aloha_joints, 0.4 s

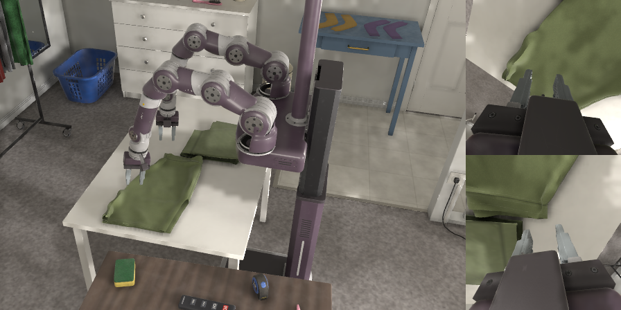R joints -6 69 -6 97 1 15 -104, 503 -143 113, 6 1 -100, 95 32 6, 43. L joints -4 60 13 86 -20 11 -40, 525 174 112, 17 6 -98, -88 -44 -17, 40. Torso joints 843. Base. Camera -110 1465 1264, 16 -79 -59, -98 -22 3
[-0.066, 1.054, 0.234, 1.501, -0.357, 0.198, -0.696, 0.43, -0.100, 1.211, -0.098, 1.693, 0.023, 0.269, -1.815, 0.46, 0.843, 0.000, 0.000, 0.000]

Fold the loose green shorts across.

[-0.239, 1.002, 0.295, 1.541, -0.327, 0.212, -0.429, 0.46, -0.084, 1.206, -0.090, 1.698, 0.029, 0.278, -2.000, 0.46, 0.843, 0.000, 0.000, 0.000]
